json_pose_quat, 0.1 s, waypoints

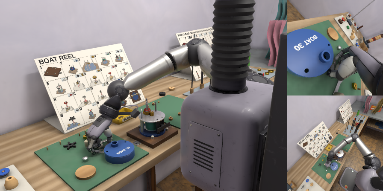R 431 58 -3, 0 0 -100, 3 100 0, 10, tips 14 23 90, 15 55 91, 6 37 62, -9 33 55. Base. Camera -158 409 429, 69 -64 -35, -69 -72 -5
{"arm": {"position": [0.431, 0.058, -0.003], "rotation": [0.002, -0.013, -1.000, 0.001], "gripper": 0.010, "thumb": [0.014, 0.023, 0.090], "index": [0.015, 0.055, 0.091], "middle": [0.006, 0.037, 0.062], "ring": [-0.009, 0.033, 0.055]}, "base": [0.000, 0.000, 0.000]}

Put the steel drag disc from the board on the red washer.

{"arm": {"position": [0.431, 0.058, -0.004], "rotation": [0.002, -0.019, -1.000, -0.002], "gripper": 0.000, "thumb": [0.014, 0.027, 0.089], "index": [0.015, 0.051, 0.089], "middle": [0.006, 0.037, 0.058], "ring": [-0.009, 0.033, 0.052]}, "base": [0.000, 0.000, -0.001]}
